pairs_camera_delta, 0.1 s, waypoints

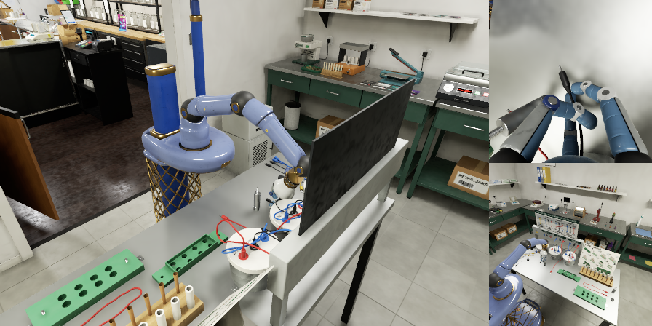R 113 163 1248, -39 60 70, 69 69 -21, 16, tips 0 28 101, 9 5 144, -8 5 144. Base. Camera 794, 2 -86 -51

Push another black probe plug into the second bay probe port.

position x=+0 y=+1 z=+1 rotation rx=+0.1 ry=+0.1 rz=+0.1 grip=+9 thumb thumb_x=+0 thumb_y=+0 thumb_z=+1 index index_x=+5 index_y=+4 index_z=+2 middle middle_x=-6 middle_y=+3 middle_z=+3 | base forward=+0 left=+0 turn_left=+0.0
